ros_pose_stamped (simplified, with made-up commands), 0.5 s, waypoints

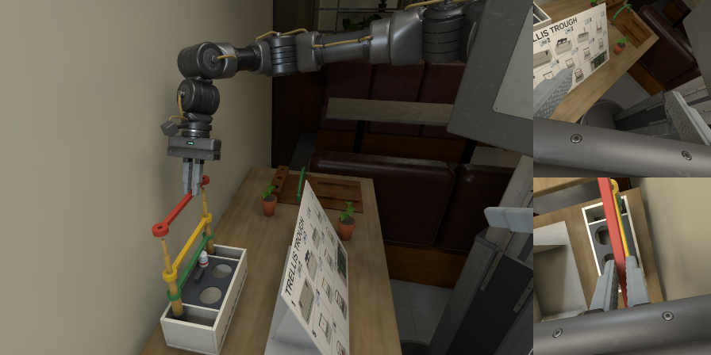R 589 -471 331, 29 28 -91, 69 -73 0, 11. L 360 53 516, -36 -76 -54, -93 26 26, 110. Camera 768 121 695, -48 -73 -49, -84 54 0
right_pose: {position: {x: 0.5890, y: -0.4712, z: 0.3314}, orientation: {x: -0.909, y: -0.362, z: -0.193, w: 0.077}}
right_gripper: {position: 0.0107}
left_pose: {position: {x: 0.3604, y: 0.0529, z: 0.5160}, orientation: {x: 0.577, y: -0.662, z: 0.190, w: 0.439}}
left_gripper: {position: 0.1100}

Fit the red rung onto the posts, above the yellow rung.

right_pose: {position: {x: 0.5915, y: -0.4679, z: 0.3267}, orientation: {x: -0.903, y: -0.376, z: -0.193, w: 0.078}}
right_gripper: {position: 0.0000}
left_pose: {position: {x: 0.3586, y: 0.0521, z: 0.5166}, orientation: {x: 0.578, y: -0.662, z: 0.190, w: 0.438}}
